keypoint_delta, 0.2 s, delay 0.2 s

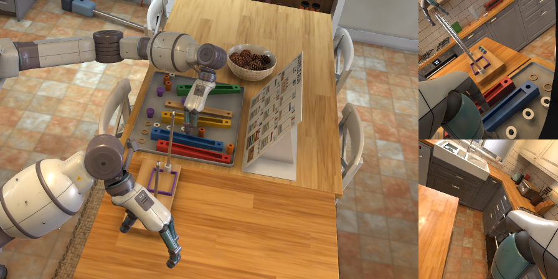R -12 1057 832, 0 100 0, 85 0 -52, 119, tips 21 -14 152, 30 130 154, 6 130 155. L 90 1276 1537, 0 100 1, 23 0 97, 28, tips 21 -24 153, 22 -91 154, 9 -54 93. Base. Camera 1345, 8 65 75, 99 -12 0

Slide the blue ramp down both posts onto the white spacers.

R500500500500501500500501500t500500500 L499497479489500496512500502t500500500i500500500m499500500 B500500500
